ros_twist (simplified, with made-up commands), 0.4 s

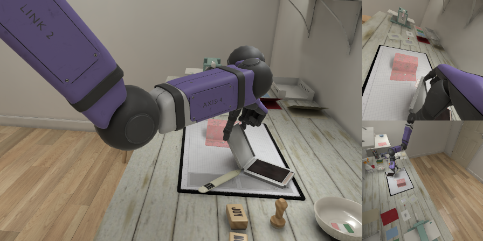R 577 -175 99, -3 20 -98, 98 -20 -7, 53, tips 13 -3 122, 16 97 121, 7 32 71, -8 29 65, -17 31 57. Base. Camera -155 -371 434, 83 41 -39, 46 -89 4

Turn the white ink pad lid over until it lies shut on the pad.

twist: {linear: {x: -0.012, y: -0.061, z: 0.024}, angular: {x: 0.66, y: -0.10, z: 0.01}}
gripper: {position: 0.038}
thumb: {thumb_x: 0.000, thumb_y: 0.000, thumb_z: 0.000}
index: {index_x: 0.000, index_y: 0.000, index_z: 0.000}
middle: {middle_x: 0.000, middle_y: 0.000, middle_z: 0.000}
ring: {ring_x: 0.000, ring_y: 0.000, ring_z: 0.000}
little: {little_x: 0.000, little_y: 0.000, little_z: 0.000}
cmd_vel: {linear: {x: 0.000, y: 0.000}, angular: {z: 0.000}}
